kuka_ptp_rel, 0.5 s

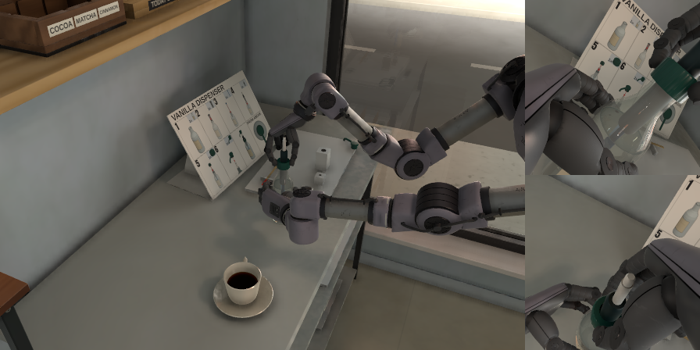R joints 44 -4 89 4 -100 26, 648 -202 988, -5 36 -93, 96 -25 -15, 30, tips 15 23 124, 22 68 125, 5 69 125, -12 42 56, -28 40 51. L joints 55 -20 25 69 -49 -9, 647 -201 895, -28 -93 -26, -96 29 0, 57, tips 15 -10 124, 24 -82 126, 5 -83 126, -14 -84 122, -34 -77 109. Torso joints 400. Base. Camera 694 895 1694, 1 -82 -57, -100 -1 0

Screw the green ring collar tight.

R: PTP_REL {A1 -0.54, A2 -11.20, A3 -6.26, A4 -35.57, A5 1.10, A6 38.15}
R: GRIP(15.9)
L: PTP_REL {A1 0.29, A2 0.04, A3 -0.53, A4 0.32, A5 0.09, A6 -0.32}
L: GRIP(42.4)
